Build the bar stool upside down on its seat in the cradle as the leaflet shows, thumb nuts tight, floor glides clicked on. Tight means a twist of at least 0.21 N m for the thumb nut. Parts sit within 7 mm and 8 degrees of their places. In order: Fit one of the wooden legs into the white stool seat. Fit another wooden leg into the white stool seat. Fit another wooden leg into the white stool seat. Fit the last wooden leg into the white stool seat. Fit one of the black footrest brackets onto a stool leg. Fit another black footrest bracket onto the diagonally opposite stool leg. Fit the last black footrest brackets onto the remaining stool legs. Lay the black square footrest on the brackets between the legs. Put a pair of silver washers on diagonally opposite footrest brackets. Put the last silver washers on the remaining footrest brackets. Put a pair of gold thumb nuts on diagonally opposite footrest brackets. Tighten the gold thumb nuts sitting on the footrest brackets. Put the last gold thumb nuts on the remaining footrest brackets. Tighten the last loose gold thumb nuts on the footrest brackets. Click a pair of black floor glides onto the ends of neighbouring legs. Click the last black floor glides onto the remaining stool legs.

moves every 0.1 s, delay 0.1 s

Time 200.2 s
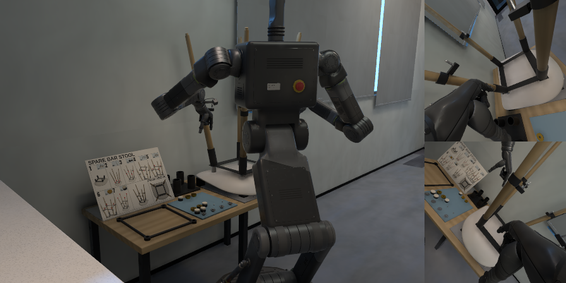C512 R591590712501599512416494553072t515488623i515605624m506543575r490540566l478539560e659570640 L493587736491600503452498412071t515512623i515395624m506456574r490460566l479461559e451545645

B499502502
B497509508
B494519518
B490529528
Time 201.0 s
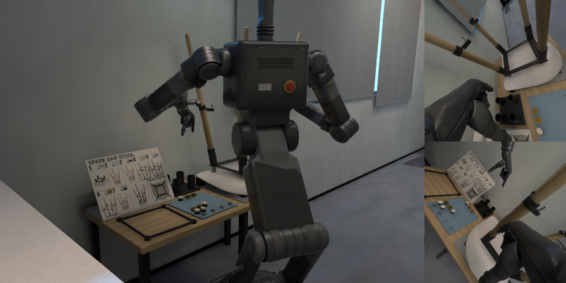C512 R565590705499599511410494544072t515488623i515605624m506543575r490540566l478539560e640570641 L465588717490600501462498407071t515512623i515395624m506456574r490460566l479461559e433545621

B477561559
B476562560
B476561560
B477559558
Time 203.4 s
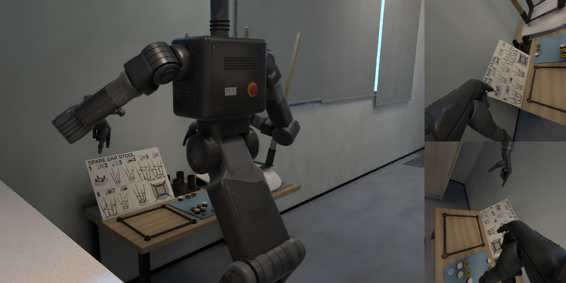C512 R484590656495599510400494505072t515488623i515606624m506543575r490540566l478539560e578570627 L387587628491600498502498400071t515512623i515395624m506456574r490460566l479461559e395545528

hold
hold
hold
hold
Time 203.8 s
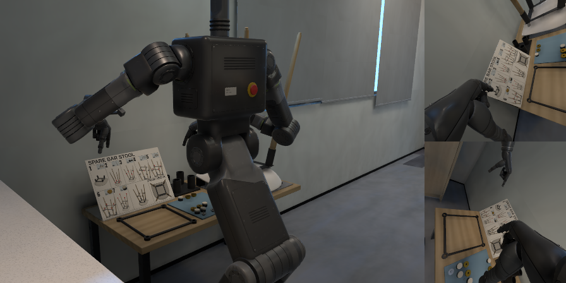C512 R484590656495599510400494505072t515488623i515606624m506543575r490540566l478539560e578570627 L387587628491600498502498400071t515512623i515395624m506456574r490460566l479461559e395545528

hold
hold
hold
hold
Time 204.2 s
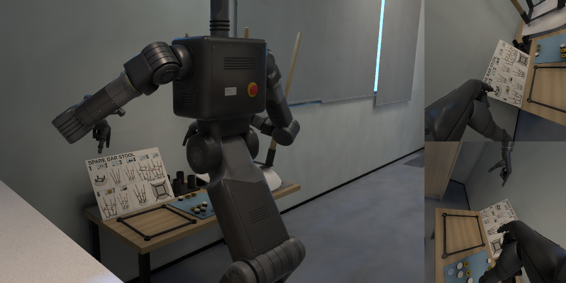C512 R484590656495599510400494505072t515488623i515606624m506543575r490540566l478539560e578570627 L387587628491600498502498400071t515512623i515395624m506456574r490460566l479461559e395545528

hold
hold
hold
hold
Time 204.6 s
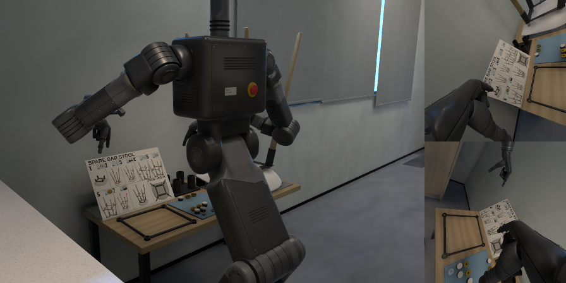C512 R484590656495599510400494505072t515488623i515606624m506543575r490540566l478539560e578570627 L387587628491600498502498400071t515512623i515395624m506456574r490460566l479461559e395545528

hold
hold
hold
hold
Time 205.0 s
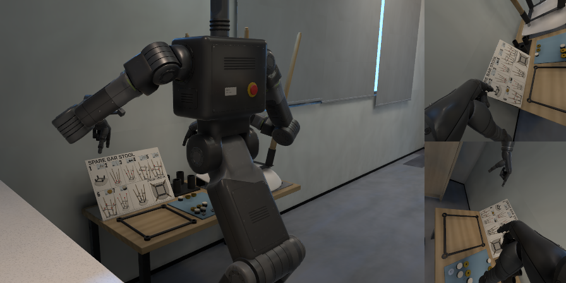C512 R484590656495599510400494505072t515488623i515606624m506543575r490540566l478539560e578570627 L387587628491600498502498400071t515512623i515395624m506456574r490460566l479461559e395545528

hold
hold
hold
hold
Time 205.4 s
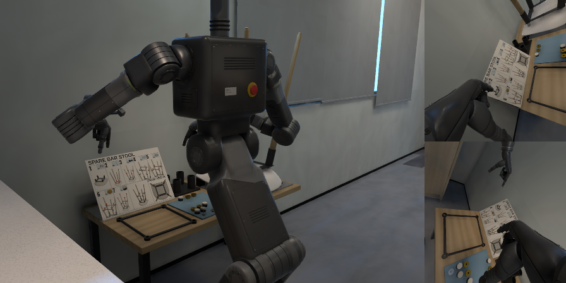C512 R484590656495599510400494505072t515488623i515606624m506543575r490540566l478539560e578570627 L387587628491600498502498400071t515512623i515395624m506456574r490460566l479461559e395545528

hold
R500502500e503500504 L500502500
R500508500e507501510 L500508500e502512501
R501515499e509505514 L501515499e503521501
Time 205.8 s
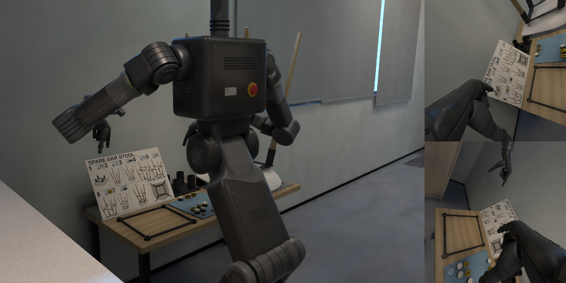C512 R484590656495599510400494505072t515488623i515606624m506543575r490540566l478539560e579570627 L387588628491600498502498400071t515512623i515395624m506456574r490460566l479461559e395546528

R501522499e509510513 L501522499e503528501
R500527499e508513511 L501527500e503530501
R500528500e507514510 L500529500e503530501
R500525500e505515509 L500525500e502528501
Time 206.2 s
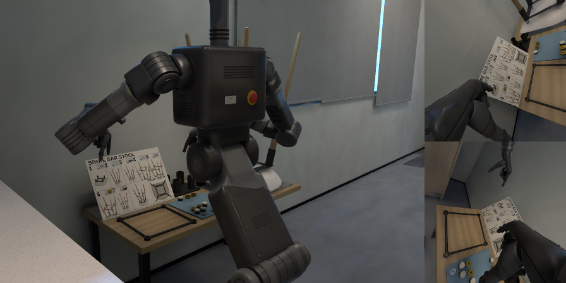C512 R484599656495599510400494505072t515488623i515606624m506543575r490540566l478539560e582573632 L387597628491600498501498400071t515512623i515395624m506456574r490460566l479461559e396556528

R500522500e504516508 L500523499e500527501
R500520500500500500500e503516508 L500521500e499525501
R500521499e503517508 L499522499e499525501
R500522499e503516508 L500522499e499526501
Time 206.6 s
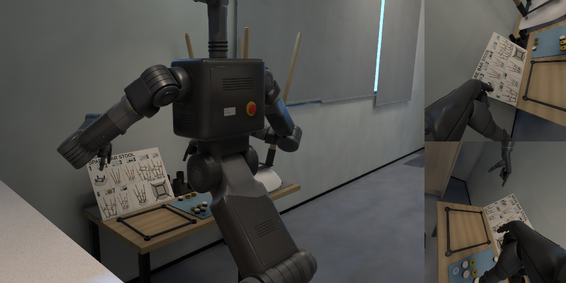C512 R484609656495599510400494505072t515488623i515606624m506543575r490540566l478539560e584579635 L387607628491600498502498400071t515512623i515395624m506456574r490460566l479461559e397567528

R500522500e503516508 L500522499e499526501
R500522500e503516508 L500522500e499527501
R500522500e503515509 L500521500e499527502
R500520500e503514510 L500520500e498526502
